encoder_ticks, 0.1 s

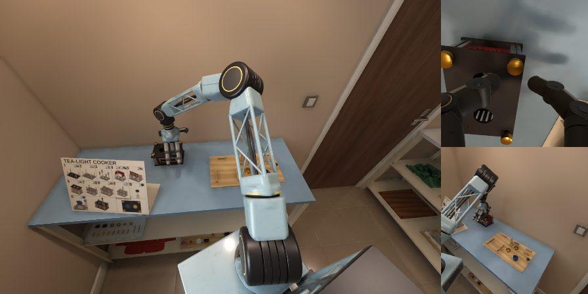R joints 24 54 48 90 -46 58 -122, 794 77 1017, 0 -1 -100, -94 33 -1, 35, tips 0 -30 176, 30 122 159, 0 28 178, -30 125 157. Torso joints 604. Base. Camera 13 166 1758, 63 -33 -70, -46 -89 0
2327,2658,2596,3075,1524,2702,655,35,0,-30,176,30,122,159,0,28,178,-30,125,157,604,0,0,2048

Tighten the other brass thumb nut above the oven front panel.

2350,2680,2616,3085,1493,2702,517,35,0,-30,175,30,125,156,0,27,178,-30,124,157,604,0,0,2048
